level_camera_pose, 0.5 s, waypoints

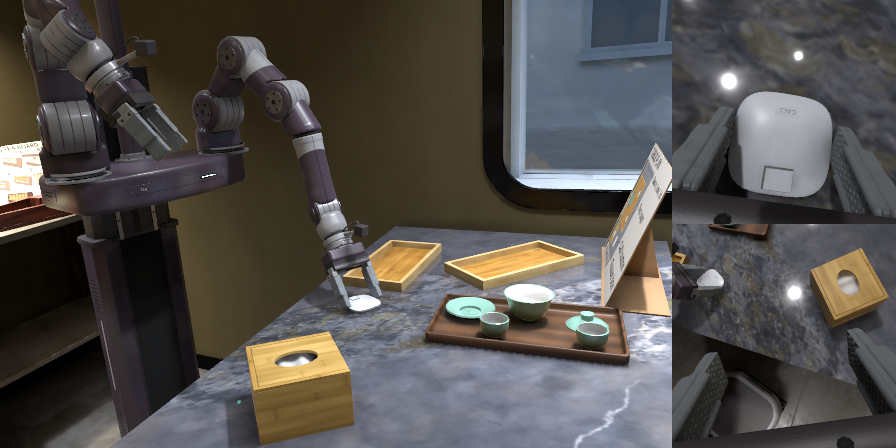R -286 87 898, 58 81 1, 1 1 -100, 94. L 20 482 1130, 31 82 -48, -84 0 -54, 76. Base. Camera 503, -2 26 97, 100 8 0
R429522474558581501501501400094 L505620533531582452416500446076 B500500500

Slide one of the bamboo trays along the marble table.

L505618533531582452416500446087
